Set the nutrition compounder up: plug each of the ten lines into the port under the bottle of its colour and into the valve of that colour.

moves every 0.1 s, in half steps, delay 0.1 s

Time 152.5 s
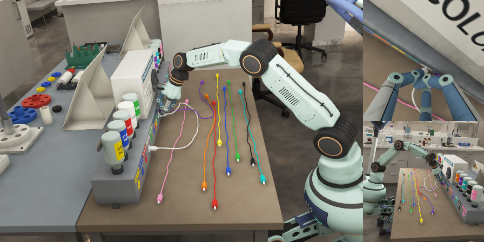C528 R464673610453588503499496600005t500493645i490494626m495512649e557601552

hold
hold
hold
hold
hold
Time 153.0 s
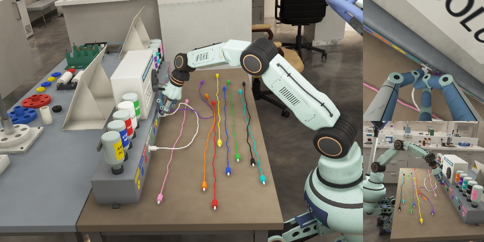C528 R465674610452588504499496600005t500493645i490494626m495512649e558600551

Rt500490500m496501500
Rt500486497m489507500
Rt500486497m490506499
R500500500t500488499m489507500
Rt500495503m495499500
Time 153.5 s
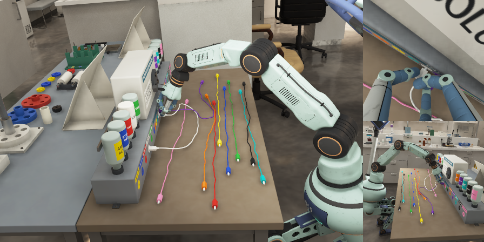C528 R464674610452588504499496600018t500481643i490494626m488516648e558601551

Rt500499504m498495499
Rt500502503m500494499
Rm500496499
Rt500502500m500498499
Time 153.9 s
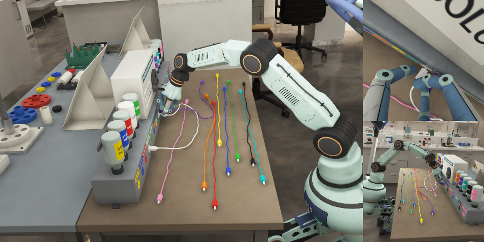C528 R464674610452588504499496600023t500476646i490494626m482514648e558601551

Rt500500501
Rt500499500
Rt500499500
R503500500
R514496498503496500500
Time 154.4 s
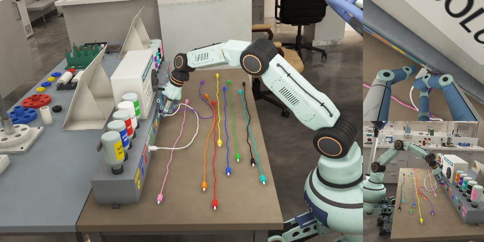C528 R464674610452588504499496600021t500477647i490494626m483512647e558601551

R524490498507488500500
R527488498520464497500
R522492497534438496500m499499500
R514494498544418496500
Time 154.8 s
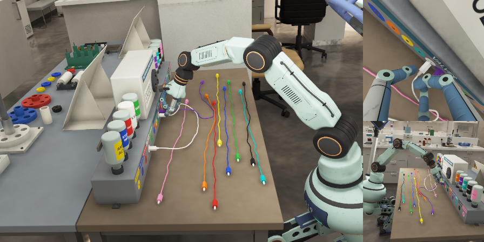C528 R469672610452588504480485597021t500477647i490494626m482511646e560597550

R510498500548410494500
R504500501549408495500
R503498500551406496500
R500498500546414495500
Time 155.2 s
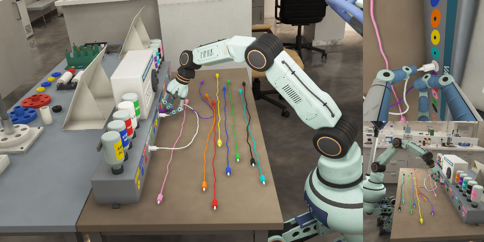C528 R471672609452588503426458553021t500477647i490494626m482510647e562596549

R500500500539430495500
R500502500522458497500
hold
R500500500
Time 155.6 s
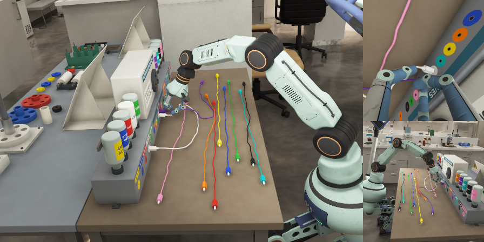C528 R471671609453588504412453508021t500477647i490494626m482510647e562596549

R500500500500500500500
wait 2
R498500499t500509501i509505496m503499491
R498502499t500520501i526515482m503499467
R497504500t500519500i525515483m501500465
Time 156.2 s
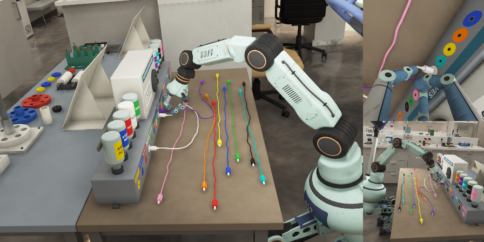C528 R471671609453588504412453508013t500482648i494496623m485509641e561596549

R497508500
R496508499t500504500m496502493
R497508498t500504499m498501497
Rm499500498
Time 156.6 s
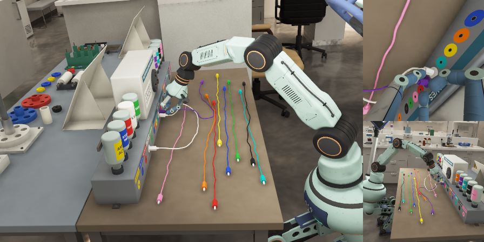C528 R470673609453588504412453508010t500497648i516509608m484509611e561597549

Rt500502499
R496500502
R492500501
R492500501
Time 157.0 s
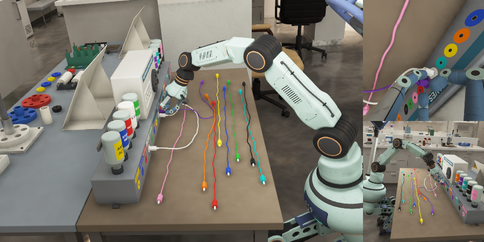C528 R470673609453588504412453508009t500500647i516510608m484509609e561597550

R492498501
R490496503
R489496501t500503499
R486494502t500505498
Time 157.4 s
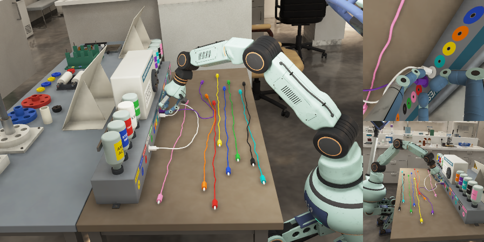C528 R469673610453588503412453508012t500495649i516510608m484509609e560598550

R482492501502500501500t500507497
R482496501
R483500499t500510495
R483502499t500512494
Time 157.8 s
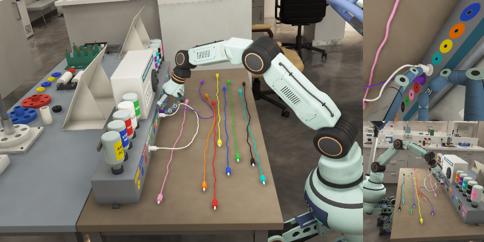C528 R467671610454589504412454508016t500490651i516510608m484509609e559599551

R483502499t500514493
R482502501t500516492
R482502501t500518491
R480504500t500521490
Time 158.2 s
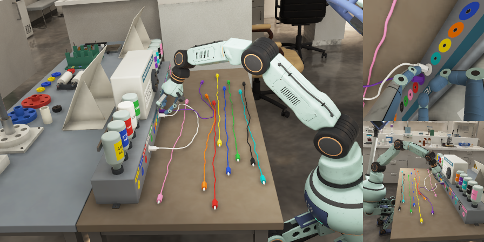C528 R466671610455589504411454507018t500486652i516510608m484509609e558600551

R479504501t500523489
R479502501t500525488
Rt500527486
R480504500t500529485
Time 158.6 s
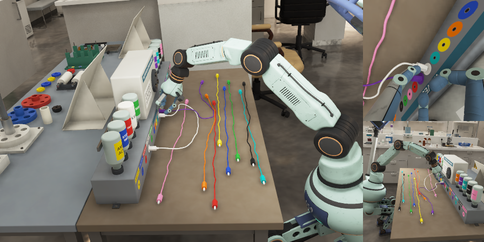C528 R466670610455589504411455508019t500485653i516510608m484509609e558601552

R480504500t500527485
Rt500528484
Rt500529483
R477506500t500531481
R480508500t500532480
R501514498t500533479
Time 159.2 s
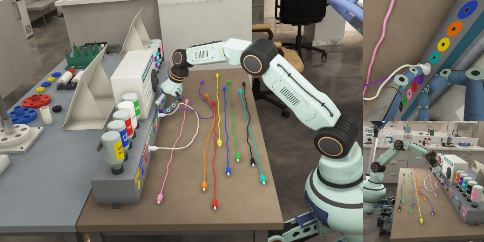C528 R466670610455589504411455508016t500489651i516510608m484509609e557601552

R522516497t500533477
R520498497t500530477
R510480497t500514489
R506484499t500490509
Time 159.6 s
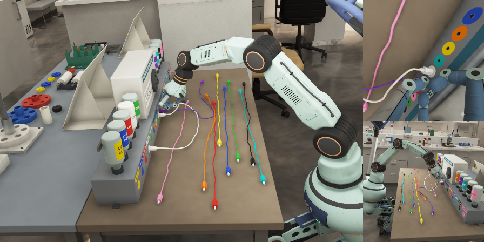C528 R469672610454589504412453507023t500520631i516510608m484509609e560598550

Rt500479517
Rt500481514
hold
Rt500503497i491494503m509495503
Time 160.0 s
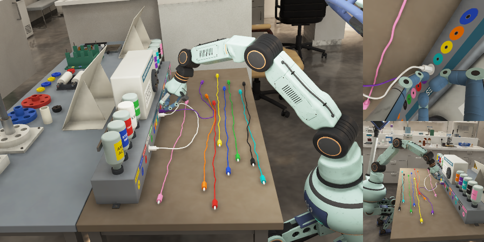C528 R470670610453588504412453507011t500503645i516510608m484509609e561597549

Rt500494500
Rt500482504i491494503m509495503
Rt500483504i490495502m510495502
Rt500483502i490495501m510495502
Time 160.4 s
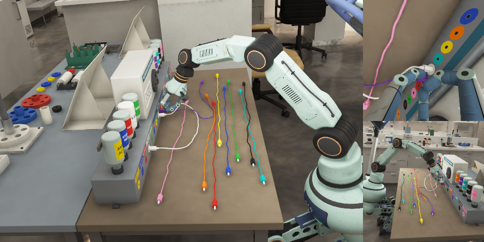C528 R470670610453588504412453507002t500492648i508503612m491505614e561596549

Rt500489500i489495501m509496503
Rt500495499i489496501m507498504
Rt500501497i488497501m506499504
Rt500504497i488497500m505500505
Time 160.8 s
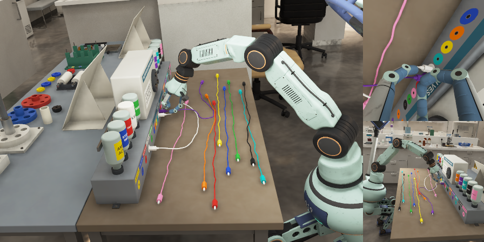C528 R470670610453588504412453507006t500480647i506499623m492501624e561596549

Rt500504496i488497500m504501505
Rt500505496i488497500m503502506
Ri488497499m502503506
Rt500502498i489498497m500502506
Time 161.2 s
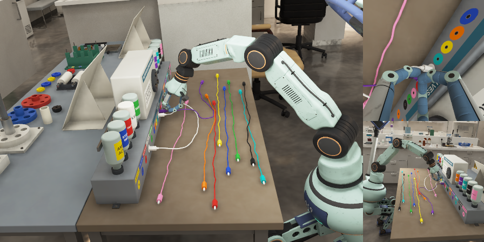C528 R470670610453588504412453507003t500486642i499496629m491504634e561596549

R500498500m498501506
R504484501502500501500m497501506
R512470504503502502500m495502506
R521468519503506502500m495503505
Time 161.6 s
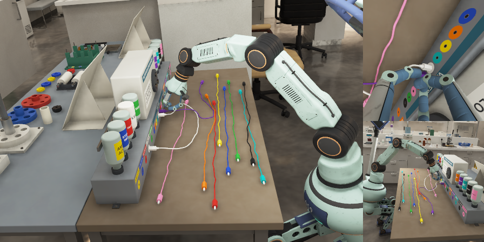C528 R470668610453588505412452507009t500487641i490495627m488507642e562596549

R525474537503510502500
R523484543497520500500m498501502
R518492539494530498500
R513498533491534496500t500500501
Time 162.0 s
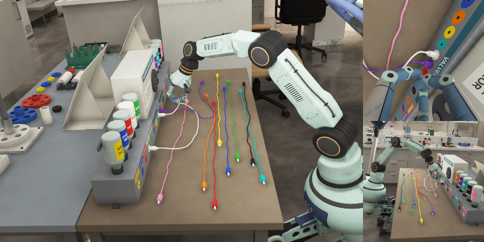C528 R475663616452587509414451514012t500487641i490495627m484509646e565594549

R511502529490536497500
R509502524491536498500
R509500522491538498500t500499500
R508500519491538498500t500499500
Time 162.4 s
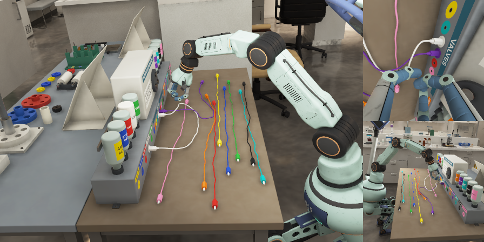C528 R478663623458589516421456543013t500487642i490495627m484509647e564595551

R507502520491536498500
R507502520493536500500t500499501
R505502519493538500500
R507500518494538501500
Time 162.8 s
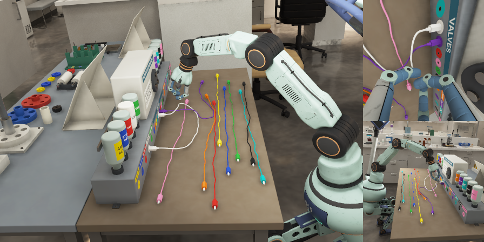C528 R480663628464591521436460566014t500486642i490495627m484509647e563597553

R507502518494536501500
R505502516494538501500
R505502516496538502500t500500501
R505502516498538503500t500499501
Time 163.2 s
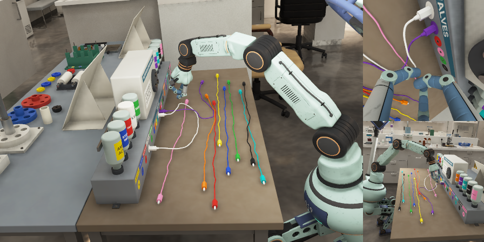C528 R481664632470592526458463583014t500485643i490495627m484509647e561599554

R506502515498536503500
R505502516498536503500t500499501
R505502516496538505500
R505504516498538506500t500499501
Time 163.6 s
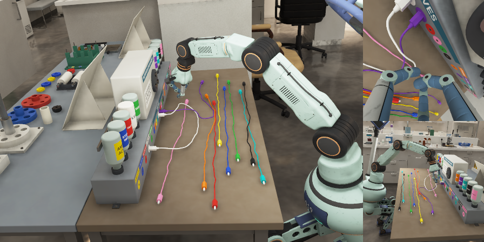C528 R483664636476592532484464592014t500484644i490495627m484509647e560600555

R506502515501536506500t500499501
R506502515501538506500t500498501
R505502516501538506500t500498501
R505504516501536506500t500498501
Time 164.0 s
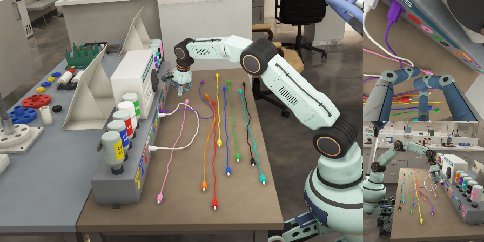C528 R484664639482591537511464593016t500483646i490495627m484509647e559602556

R505504516502538507500
R505502516504536508500
R505502516504536508500
R505504516504536511500
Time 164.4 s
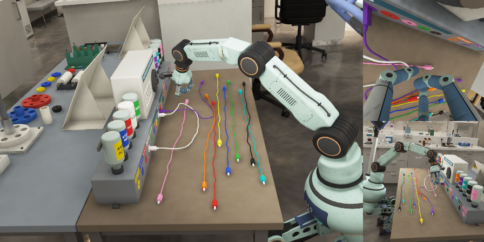C528 R486665643489589543538464585016t500481646i490495627m484509647e557605557

R505506516504536511500
R507504518506536509500
R507504518506536509500
R507506518507536510500
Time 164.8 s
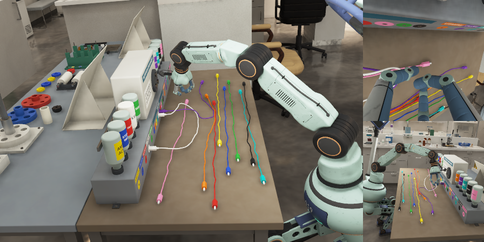C528 R487666647495587549562465570016t500481646i490495627m484509647e555607558

R505506519509534512500
R507508520509536512500
R509510522507536513500
R507516520509534512500
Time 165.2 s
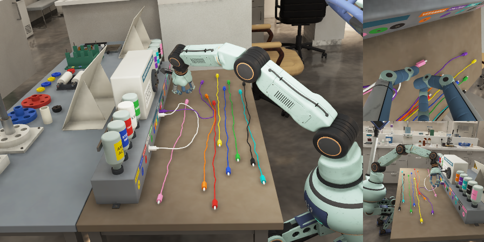C528 R489667651500584554579467551016t500481646i490495627m484509647e553610560

R507520520509532512500
R503532515505524506500
R501536508502514501500
R500526503
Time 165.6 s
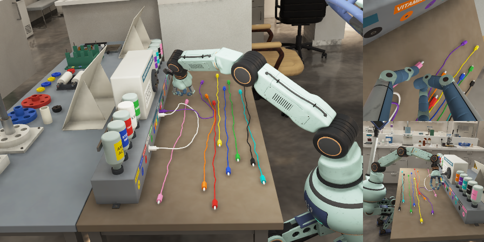C528 R490673655507582557591472529016t500481646i490495627m484509647e551614562

R500508500500502500500
hold
hold
R503508510500498500500
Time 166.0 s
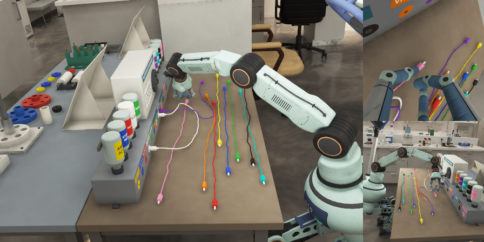C528 R490675655508582557592472527016t500481646i490495627m484509647e550616563

R506518522500496500500
R505528519498494499500
R503530510
R502526504
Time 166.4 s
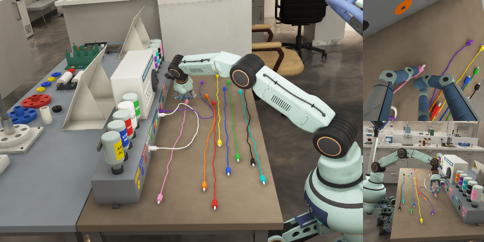C528 R491679658507582557591471531016t500481646i490495627m484509647e550618565

R500520503
R500510500
hold
R500500500
